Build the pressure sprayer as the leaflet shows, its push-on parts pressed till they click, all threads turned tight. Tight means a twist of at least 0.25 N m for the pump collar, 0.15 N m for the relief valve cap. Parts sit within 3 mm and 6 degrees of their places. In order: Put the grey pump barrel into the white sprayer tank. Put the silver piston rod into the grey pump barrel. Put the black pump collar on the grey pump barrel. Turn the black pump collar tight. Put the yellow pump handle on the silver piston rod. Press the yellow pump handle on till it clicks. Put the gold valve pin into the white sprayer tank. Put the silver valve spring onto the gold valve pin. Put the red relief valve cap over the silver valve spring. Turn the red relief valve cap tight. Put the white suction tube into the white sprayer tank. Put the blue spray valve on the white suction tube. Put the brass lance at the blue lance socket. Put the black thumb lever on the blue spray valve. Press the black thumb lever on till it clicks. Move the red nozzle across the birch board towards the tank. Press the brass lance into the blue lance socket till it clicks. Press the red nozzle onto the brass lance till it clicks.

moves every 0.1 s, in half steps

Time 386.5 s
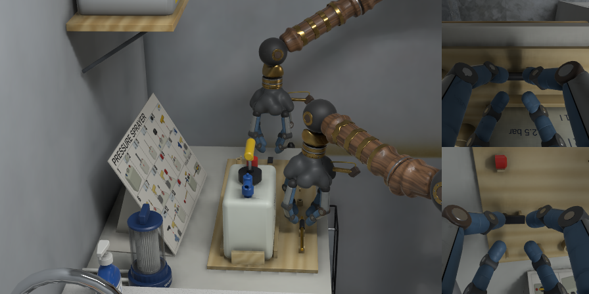C526 R530741742498599488422491438045t500467679i533500678m500533679r467500679e624625770 L546747655488599502563509423035t500527679i527500679m500473679r473500679e614680568

R503526503
R501514499
hold
hold
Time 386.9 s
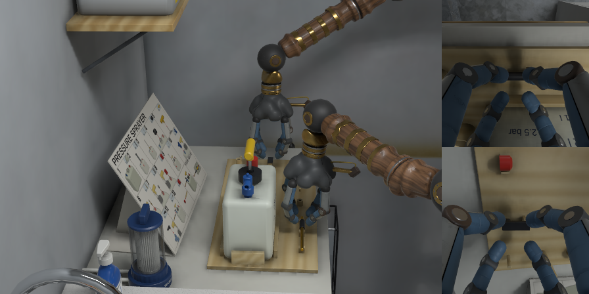C526 R531745743499599488423492437045t500467679i533500678m500533679r467500679e623626768 L546747655488599502563509423035t500527679i527500679m500473679r473500679e614680568

hold
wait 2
R501498499
R500498497
hold
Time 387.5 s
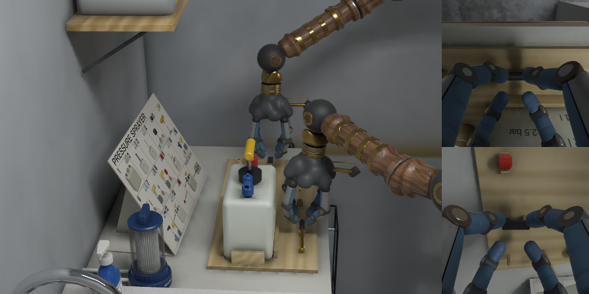C526 R530745743499599489423492437045t500467679i533500678m500533679r467500679e622626768 L546747655488599502563509423035t500527679i527500679m500473679r473500679e614680568

hold
hold
R503506500 L503506500
R503516500 L503514500
R503520500 L503518500
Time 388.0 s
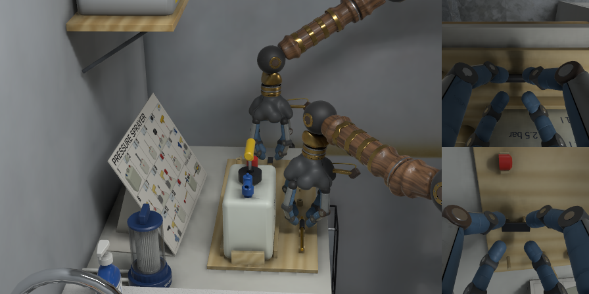C526 R530747743499599489423492437045t500467679i533500678m500533679r467500679e622627766 L546749655488599501563509423035t500527679i527500679m500473679r473500679e614680568

R503518500 L503518497500498500500
R503514500 L503514497
R503508500501498499500 L503508500
R501502499 L503504500
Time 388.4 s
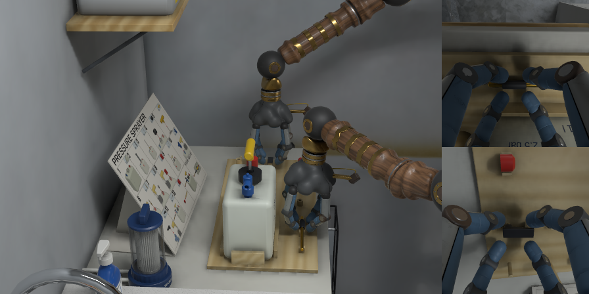C526 R530751743499599489423492437045t500467679i533500678m500533679r467500679e621629764 L546752655488599501563509423035t500527679i527500679m500473679r473500679e615680568

hold
R503498500
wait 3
R503500500t500505500i496500500m500496500r505500500 Lt500495500i495500500m500505500r505500500
L501500499
